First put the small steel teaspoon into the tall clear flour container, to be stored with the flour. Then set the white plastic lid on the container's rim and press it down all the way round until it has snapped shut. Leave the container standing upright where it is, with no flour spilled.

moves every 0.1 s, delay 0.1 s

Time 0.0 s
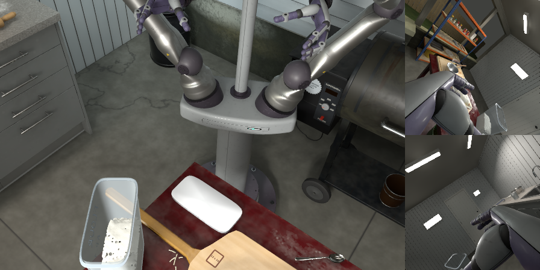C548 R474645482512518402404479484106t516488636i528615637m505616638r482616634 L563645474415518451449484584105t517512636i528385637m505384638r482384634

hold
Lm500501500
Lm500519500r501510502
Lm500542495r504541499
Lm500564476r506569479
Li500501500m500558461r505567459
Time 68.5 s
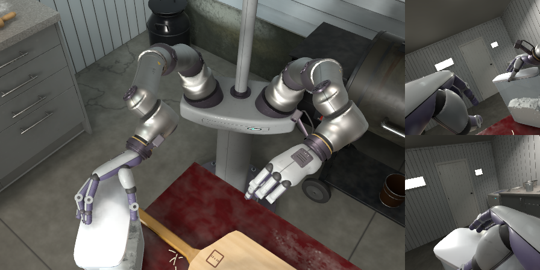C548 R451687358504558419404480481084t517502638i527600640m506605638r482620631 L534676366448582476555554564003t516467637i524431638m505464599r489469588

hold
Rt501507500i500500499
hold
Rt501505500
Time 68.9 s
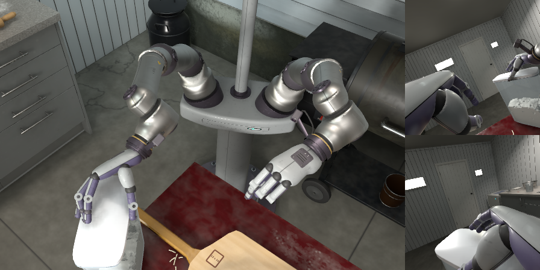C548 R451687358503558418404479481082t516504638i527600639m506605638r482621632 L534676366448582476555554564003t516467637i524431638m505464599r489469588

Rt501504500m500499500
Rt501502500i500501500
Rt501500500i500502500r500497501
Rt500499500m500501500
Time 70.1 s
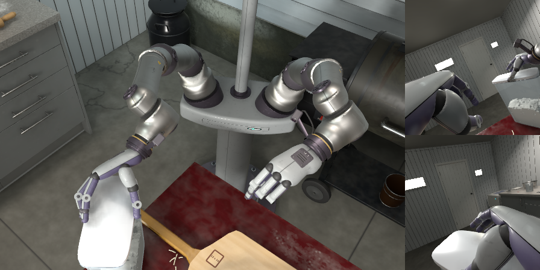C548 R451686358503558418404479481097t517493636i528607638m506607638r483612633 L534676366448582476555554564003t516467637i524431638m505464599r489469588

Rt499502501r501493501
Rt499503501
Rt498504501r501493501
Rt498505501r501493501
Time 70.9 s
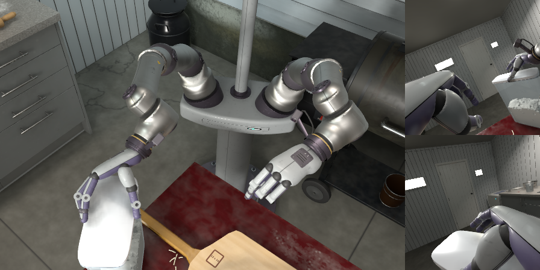C548 R451686358504558418404479481097t518494636i528607638m505607638r483610633 L534676366448582476555554564003t516467637i524431638m505464599r489469588

Rt497507501
Rr501489501
Rt497508501
Rr501488501
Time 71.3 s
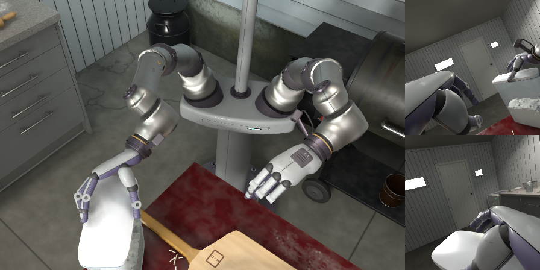C548 R451686358503558418404479481097t517494636i528607638m506607638r483610633 L534676366448582476555554564003t516467637i524431638m506464599r489469588

hold
Rt496509501r501487501
hold
Rr501487501
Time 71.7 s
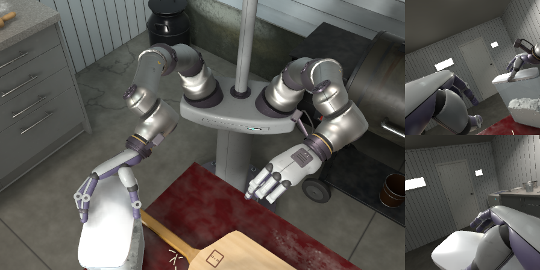C548 R451686358503558418404479481097t517494636i528607638m506607638r483610633 L534676366448582476555554564003t516467637i524431638m505464599r489469588

Rt496510502r501486501
hold
Rt495511502r501486501
Rr501485501
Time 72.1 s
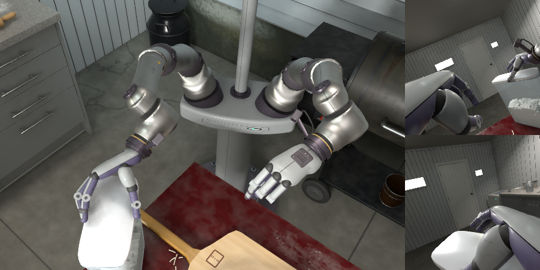C548 R451686358503558418404479481097t517494637i528607638m505607638r483609633 L534676366448582476555554564003t516467637i524431638m505464599r489469588

Rt495512501
hold
Rt495512501r501484501
Rt495512501
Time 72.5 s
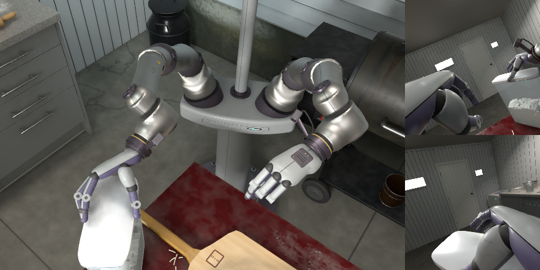C548 R451686358504558418404479481096t517494637i528607638m506607638r483609633 L534676366448582476555554564003t516467637i524431638m506464599r489469588

Rt495513501r502483501
hold
hold
Rr502483501
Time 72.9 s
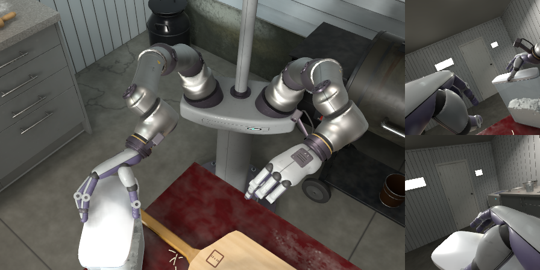C548 R451686358504557418404479481095t518496637i528607638m505607638r483608633 L534676366448582476555554564003t516467637i524431638m506464599r489469588

Rt494512501
hold
Rr502482501
hold
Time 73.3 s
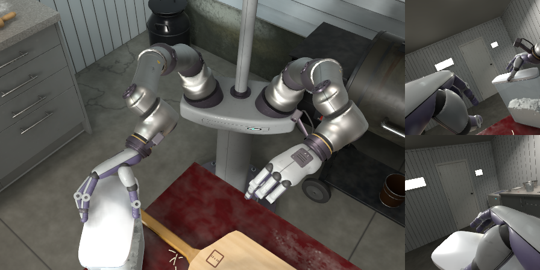C548 R451686358504557418404479481095t517496637i528607638m505607638r483608633 L534676366448582476555554564003t516467637i524431638m506464599r489469588

Rt493512501
hold
hold
Rt493513501
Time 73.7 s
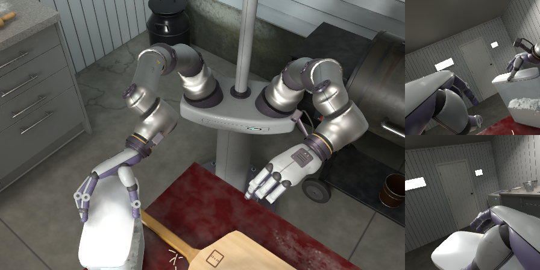C548 R451686358504557418404479481095t517495637i528607638m506607638r483608634 L534676366448582476555554564003t516467637i524431638m506464599r489469588

hold
Rr502482502
hold
Rt492513501
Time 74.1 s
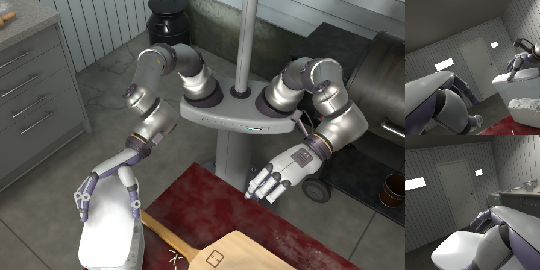C548 R451686358504557418404479481095t517495637i528607638m506607638r483608634 L534676366448582476555554564003t516467637i524431638m505464599r489469588

hold
Rr502481501
R501502499500500500500
Rr502481500
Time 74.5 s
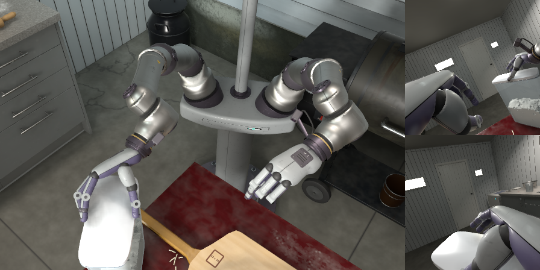C548 R451686358504557418404479482095t517495637i528607638m505607638r483608634 L534676366448582476555554564003t516467637i524431638m506464599r489469588

hold
Rt493514501
hold
R500503500
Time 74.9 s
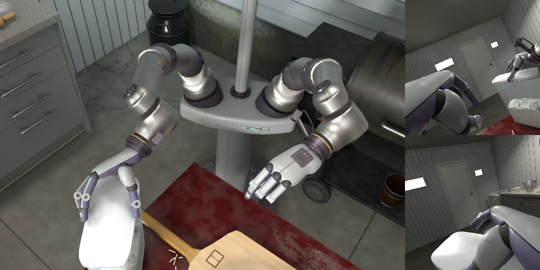C548 R451686358504557418404479481095t517495637i528607638m505607638r483607634 L534676366448582476555554564003t516467637i524431638m506464599r489469588

hold
Rt492515501r502483500
hold
hold
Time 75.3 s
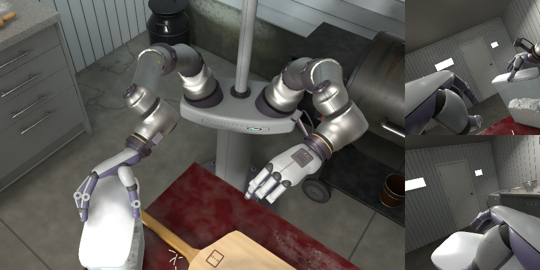C548 R451686358504557418404480481095t517495637i528607638m506607638r483607634 L534676366448582476555554564003t516467637i524431638m505464599r489469588

hold
hold
hold
hold
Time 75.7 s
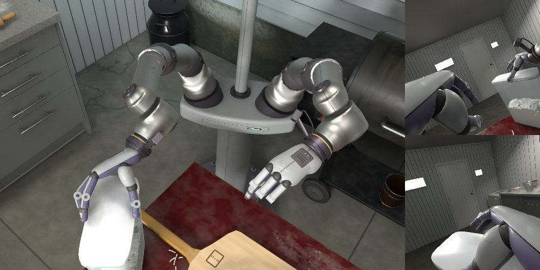C548 R451686358504557418404480481095t517495637i528607638m505607638r483607634 L534676366448582476555554564003t516467637i524431638m506464599r489469588

Rt492515501
hold
hold
hold
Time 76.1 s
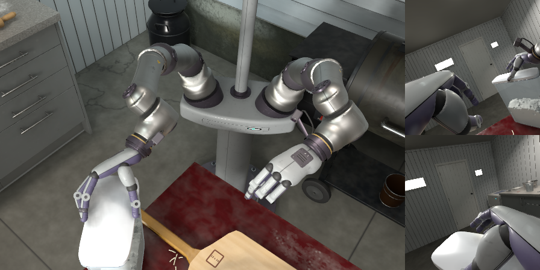C548 R451686358504557418404480481095t517496637i528607638m505607638r483607634 L534676366448582476555554564003t516467637i524431638m506464599r489469588

hold
hold
hold
Rt491509502i500505500m500506500r501487502
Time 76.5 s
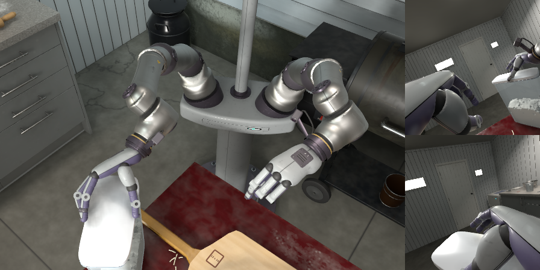C548 R451686358504557418404480481095t517496637i528607638m506607638r483607634 L534676366448582476555554564003t516467637i524431638m506464599r489469588

Rt491502500i501510498m500512499r501491502
Rt492494495i502514494m500516495r500502500
Rt491484490i502514492m500514493r499511496
Rt495479488i501513492m500512492r499511495
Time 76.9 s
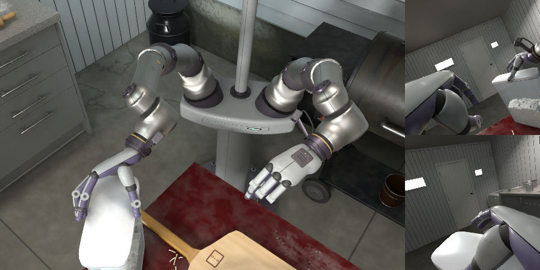C548 R451686358504557418404480481106t511489633i529622633m506623634r483612633 L534676366448582476555554564003t516467637i524431638m506464599r489469588

Rt504483492r499510495
Rt510491497m500504497r499512494
R500499500t506496500r499511495
hold
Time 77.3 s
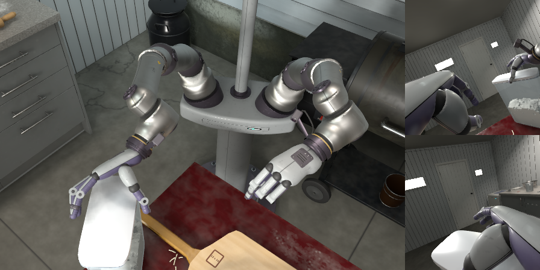C548 R451686358504557418404479481106t518471628i530630628m506630629r481627626 L534676366448582476555554564003t516467637i524431638m505464599r489469588

Rt500501499
Rt497501499
Rt499501499r500501500
hold
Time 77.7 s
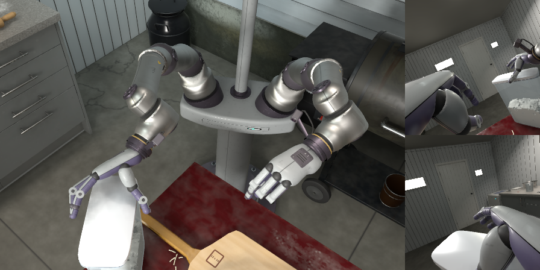C548 R451686358504557418404479481106t516473627i530630628m505630628r481630625 L534676366448582476555554564003t516467637i524431638m506464599r489469588

hold
R500497501
R500491503
R501482509
R503473517
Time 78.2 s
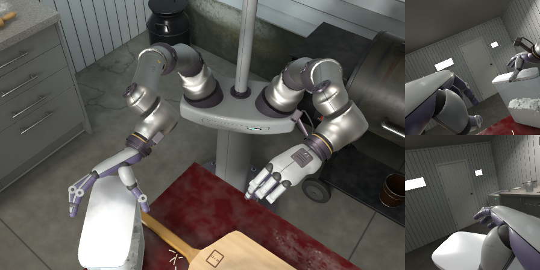C548 R451684359503557418404479481106t516474627i530630628m505630628r481631625 L534676366448582476555554564003t516467637i524431638m506464599r489469588

R506468528
R509471538501500500500
R509476543
R508482542
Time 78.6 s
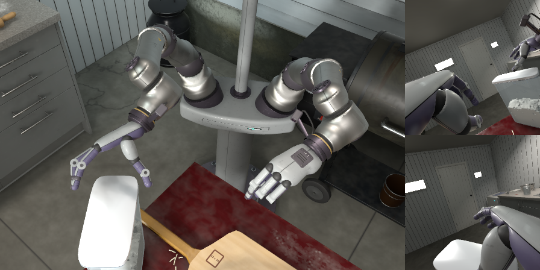C548 R454671373503557418404479482106t516474627i530630628m506630628r481631625 L534676366448582476555554564003t516467637i524431638m505464599r489469588

R506488536
R504492528
R503496518
hold
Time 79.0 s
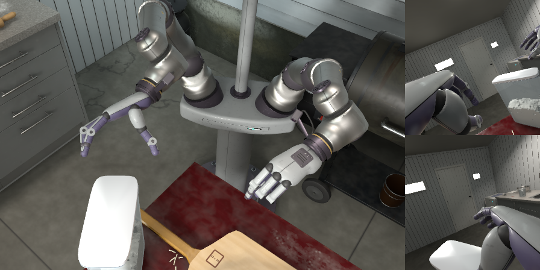C548 R456666387503557418404479481106t516474627i530630628m505630628r481631625 L534676366448582476555554564003t516467637i524431638m505464599r489469588

R500500501
hold
hold
hold
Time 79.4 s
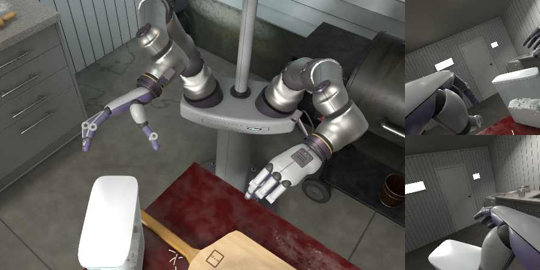C548 R456666388504558418404480481106t516474627i530630628m505630628r481631625 L534676366448582476555554564003t516467637i524431638m506464599r489469588

hold
R500500500
hold
hold
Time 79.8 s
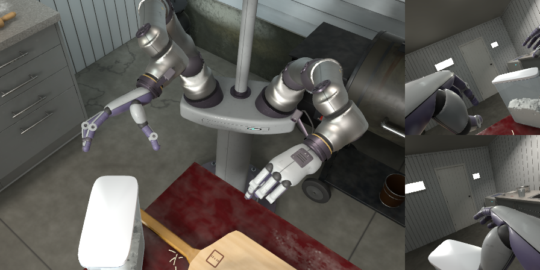C548 R456666388504558419404480481106t516474627i530630628m505630628r481631625 L534676366448582476555554564003t516467637i524431638m506464599r489469588

hold
hold
hold
hold
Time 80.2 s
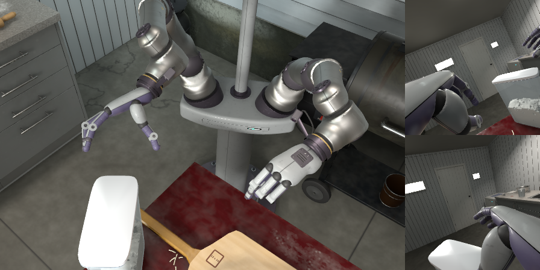C548 R456666388504558419404480481106t516474627i530630628m506630628r481631625 L534676366448582476555554564003t516467637i524431638m506464599r489469588

done
